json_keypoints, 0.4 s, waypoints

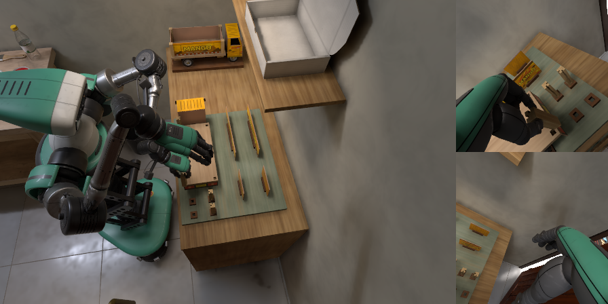R 492 -192 627, 0 0 -100, 100 0 0, 96, tips 15 -12 123, 21 106 124, 4 106 125, -13 107 122, -28 104 102. L 422 -79 227, 1 -1 -100, -100 7 -1, 7, tips 15 -31 124, 15 -61 125, 7 -45 62, -10 -43 56, -22 -42 51. Base. Camera 594 -563 1275, 1 50 -87, 100 1 2
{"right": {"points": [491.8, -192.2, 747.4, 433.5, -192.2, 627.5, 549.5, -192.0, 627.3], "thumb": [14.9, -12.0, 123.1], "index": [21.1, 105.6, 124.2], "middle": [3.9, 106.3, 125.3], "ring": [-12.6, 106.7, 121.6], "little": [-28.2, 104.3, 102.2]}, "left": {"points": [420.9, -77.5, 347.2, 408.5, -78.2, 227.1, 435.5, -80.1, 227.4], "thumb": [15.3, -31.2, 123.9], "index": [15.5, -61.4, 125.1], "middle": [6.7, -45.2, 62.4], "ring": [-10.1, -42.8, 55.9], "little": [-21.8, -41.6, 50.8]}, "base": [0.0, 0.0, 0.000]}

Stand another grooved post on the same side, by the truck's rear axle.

{"right": {"points": [492.1, -192.0, 746.9, 433.8, -192.0, 627.0, 549.8, -191.9, 626.8]}, "left": {"points": [415.2, -58.5, 334.1, 405.3, -60.2, 214.1, 425.1, -57.2, 214.1], "thumb": [16.2, -41.7, 120.9], "index": [17.0, -51.4, 122.2], "middle": [6.6, -45.2, 62.3], "ring": [-10.2, -43.1, 55.8], "little": [-21.2, -41.2, 50.8]}}
